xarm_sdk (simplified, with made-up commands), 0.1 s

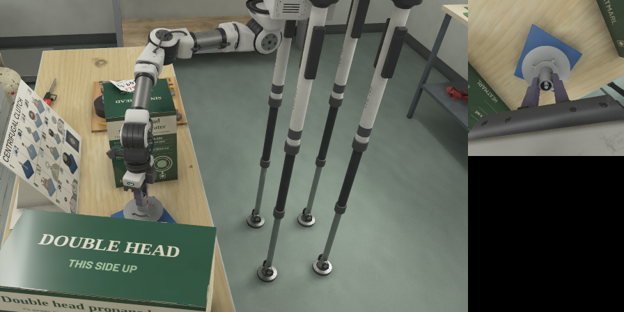R 651 472 125, -1 0 -100, -33 -94 0, 25. Base. Camera 556 1378 1035, -14 -76 -64, -99 13 6
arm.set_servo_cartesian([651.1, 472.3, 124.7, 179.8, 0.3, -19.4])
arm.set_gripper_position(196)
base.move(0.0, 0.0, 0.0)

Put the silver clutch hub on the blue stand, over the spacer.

arm.set_servo_cartesian([651.1, 472.2, 120.5, 179.9, 0.2, -19.4])
arm.set_gripper_position(103)
base.move(0.1, -0.1, 0.0)
